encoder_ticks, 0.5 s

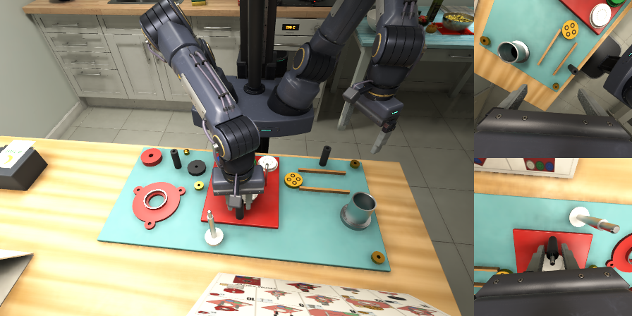R joints -20 57 10 65 -28 70 29, 559 6 941, 0 0 -100, 16 -99 0, 34. L joints 13 6 10 106 -23 69 -54, 386 296 1043, 0 0 -100, -87 -50 0, 103. Torso joints 513. Base. Camera 912 59 1495, -67 -10 -73, -12 99 -3
1826,2693,2162,2790,1729,2846,2378,34,2194,2114,2166,3250,1790,2837,1431,103,513,0,0,2048

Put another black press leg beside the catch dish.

1819,2677,2165,2777,1735,2875,2373,36,2194,2114,2166,3250,1790,2837,1431,103,513,0,0,2048
